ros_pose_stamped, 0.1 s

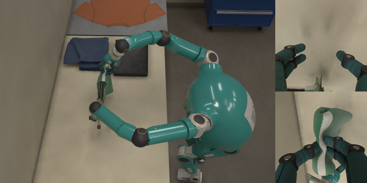R 657 50 301, 45 11 -88, -85 -23 -47, 4, tips 0 -8 144, 12 12 146, -12 13 146. L 632 241 74, 6 -25 -97, 97 25 -1, 60, tips 0 39 145, 12 -38 147, -12 -38 147. Base. Camera 185 1072 1651, 15 -56 -81, -97 -26 0
right_pose: {position: {x: 0.6574, y: 0.0499, z: 0.3009}, orientation: {x: -0.769, y: 0.592, z: -0.150, w: 0.187}}
right_gripper: {position: 0.0036}
right_thumb: {thumb_x: 0.0000, thumb_y: -0.0084, thumb_z: 0.1443}
right_index: {index_x: 0.0115, index_y: 0.0118, index_z: 0.1460}
right_middle: {middle_x: -0.0115, middle_y: 0.0128, middle_z: 0.1460}
left_pose: {position: {x: 0.6321, y: 0.2409, z: 0.0743}, orientation: {x: 0.607, y: 0.784, z: -0.083, w: 0.099}}
left_gripper: {position: 0.0596}
left_thumb: {thumb_x: 0.0000, thumb_y: 0.0387, thumb_z: 0.1453}
left_index: {index_x: 0.0115, index_y: -0.0381, index_z: 0.1467}
left_middle: {middle_x: -0.0115, middle_y: -0.0379, middle_z: 0.1468}
base: {forward: 0.0000, left: 0.0000, turn_left: 0.000}

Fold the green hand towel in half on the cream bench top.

right_pose: {position: {x: 0.6573, y: 0.0497, z: 0.3014}, orientation: {x: -0.769, y: 0.592, z: -0.150, w: 0.187}}
right_gripper: {position: 0.0000}
right_thumb: {thumb_x: 0.0000, thumb_y: 0.0056, thumb_z: 0.1374}
right_index: {index_x: 0.0115, index_y: -0.0006, index_z: 0.1408}
right_middle: {middle_x: -0.0115, middle_y: 0.0014, middle_z: 0.1416}
left_pose: {position: {x: 0.6325, y: 0.2333, z: 0.0737}, orientation: {x: 0.602, y: 0.776, z: -0.121, w: 0.148}}
left_gripper: {position: 0.0592}
left_thumb: {thumb_x: 0.0000, thumb_y: 0.0382, thumb_z: 0.1453}
left_index: {index_x: 0.0115, index_y: -0.0375, index_z: 0.1464}
left_middle: {middle_x: -0.0115, middle_y: -0.0381, middle_z: 0.1461}
base: {forward: 0.0001, left: -0.0001, turn_left: -0.001}
